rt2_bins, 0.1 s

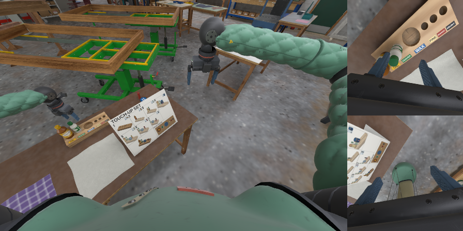R 620 -160 1290, 0 0 -100, 0 -100 0, 110. L 638 661 1013, 0 0 -100, -20 -98 0, 67. Base. Head -3 52. Camera 136 1 1641, 62 -3 -79, -5 -100 0

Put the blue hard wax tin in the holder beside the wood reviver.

0 128 128 128 128 128 128 0 139 112 128 128 128 128 34 128 128 128 128 128
